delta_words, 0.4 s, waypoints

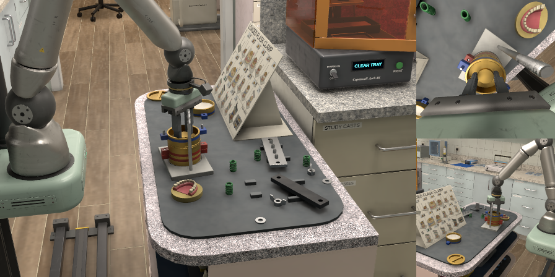R -82 642 1354, 0 100 0, -60 0 -80, 36. Base. Camera 741, -1 44 90, 100 3 0

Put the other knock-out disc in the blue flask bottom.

R down 4 close 8 B500500500
